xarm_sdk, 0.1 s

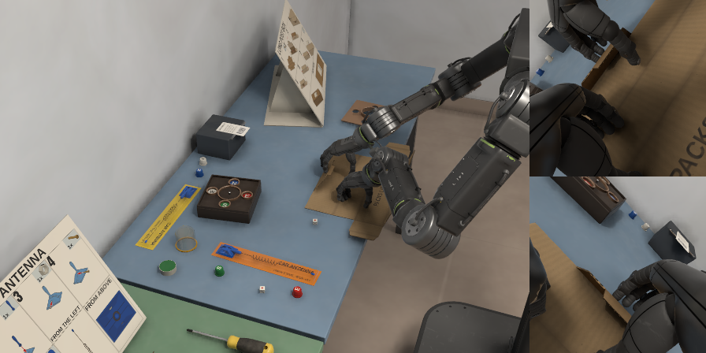R 515 -30 818, 10 1 -100, 98 17 10, 58, tips 13 3 105, 18 73 106, 3 75 105, -11 76 102, -24 78 91. L 436 46 793, 1 -1 -100, -94 33 -1, 47, tips 11 -8 104, 18 -67 105, 4 -68 104, -10 -70 102, -23 -72 92. Base. Camera 101 1429 1920, 32 -74 -60, -92 -38 -3
right.set_servo_cartesian([514.6, -29.7, 818.2, 174.4, 0.1, 99.6])
right.set_gripper_position(616)
right.move_thumb(12.8, 2.7, 104.6)
right.move_index(17.9, 72.7, 105.6)
right.move_middle(3.4, 74.8, 105.5)
right.move_ring(-10.6, 76.3, 102.0)
right.move_little(-23.6, 77.7, 90.8)
left.set_servo_cartesian([436.4, 46.4, 793.1, -179.5, -0.2, -109.2])
left.set_gripper_position(495)
left.move_thumb(10.8, -8.3, 103.5)
left.move_index(17.7, -67.5, 104.7)
left.move_middle(3.6, -68.4, 104.4)
left.move_ring(-10.3, -70.0, 102.2)
left.move_little(-23.2, -71.6, 91.9)
base.move(0.0, 0.0, 0.0)

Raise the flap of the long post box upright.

right.set_servo_cartesian([525.3, -29.4, 823.0, 178.3, 0.0, 99.6])
right.set_gripper_position(612)
right.move_index(17.9, 71.5, 105.6)
right.move_middle(3.4, 75.1, 105.5)
right.move_ring(-10.6, 75.9, 101.7)
right.move_little(-23.5, 77.7, 90.9)
left.set_servo_cartesian([436.3, 48.0, 781.4, -179.0, 0.0, -109.0])
left.set_gripper_position(492)
left.move_thumb(12.2, -9.7, 104.1)
left.move_index(17.4, -69.3, 104.9)
left.move_middle(3.5, -69.5, 104.9)
left.move_ring(-10.3, -69.7, 102.2)
left.move_little(-23.1, -71.6, 91.9)
base.move(0.0, 0.2, 0.0)
